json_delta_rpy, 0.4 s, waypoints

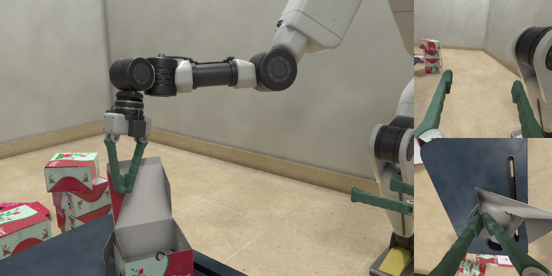R 739 -519 404, 24 8 -97, -97 6 -23, 0. L 335 -103 377, -33 -94 -7, -94 34 -3, 124. Camera 1220 135 746, -73 -62 -28, -65 76 -1

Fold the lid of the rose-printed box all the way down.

{"right": {"position": {"x": 25.2, "y": 19.5, "z": 0.1}, "rotation": {"roll": -11.0, "pitch": 9.6, "yaw": -15.3}}, "left": {"position": {"x": 0.1, "y": 0.2, "z": 0.0}}}
